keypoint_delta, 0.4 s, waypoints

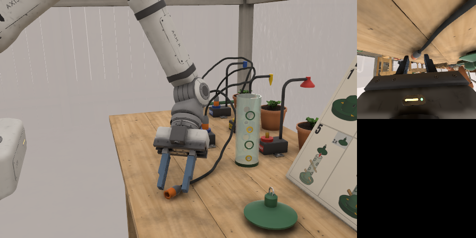R -18 320 632, -20 68 -70, 96 1 -27, 40. Camera 344, -1 28 96, 100 2 0

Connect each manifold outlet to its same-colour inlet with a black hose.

R499507499501500501501500501
